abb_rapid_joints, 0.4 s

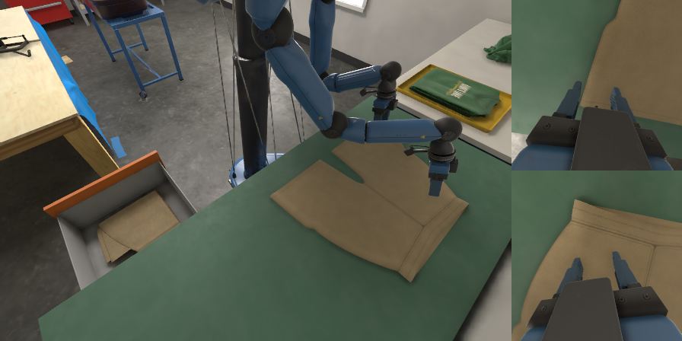R joints -12 34 74 -11 -88 10, 695 -127 277, 37 -12 -92, -1 -99 12, 57. L joints -13 2 122 1 -110 -4, 456 128 274, 24 -7 -97, -29 -96 0, 56. Torso joints 617. Base. Camera 396 -835 970, -32 52 -79, 86 51 -2
T_ROB_R: MoveAbsJ [-12.2,33.6,73.9,-11.1,-87.6,9.9], vmax, fine, tool0;
T_ROB_R: g_MoveTo 56.8;
T_ROB_L: MoveAbsJ [-12.6,1.7,122.4,0.9,-109.8,-3.7], vmax, fine, tool0;
T_ROB_L: g_MoveTo 56.0;
Set_torso [616.6];
Set_base [0.0,0.0,0.0];

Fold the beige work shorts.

T_ROB_R: MoveAbsJ [-12.8,39.4,61.8,-13.2,-79.2,22.1], vmax, fine, tool0;
T_ROB_L: MoveAbsJ [-12.4,0.5,123.3,1.5,-110.4,-5.2], vmax, fine, tool0;
